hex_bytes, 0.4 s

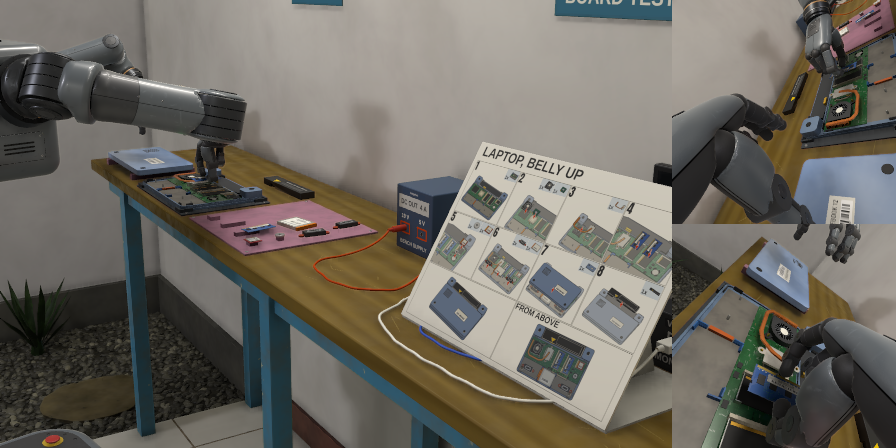R -308 454 1989, -7 99 9, -34 -11 94, 12, tips 17 26 108, 26 65 110, 6 45 65, -13 42 58. L -469 367 2240, 24 97 -11, -87 26 42, 96, tips 17 13 122, 29 -106 123, 6 -107 125, -18 -107 121. Base. Camera 490, 0 27 96, 100 0 0

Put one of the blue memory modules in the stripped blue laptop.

7F881387E800800800FFF800800800800800800800800800800800800800800800800800800000800800800800800800800800800800800800800800800
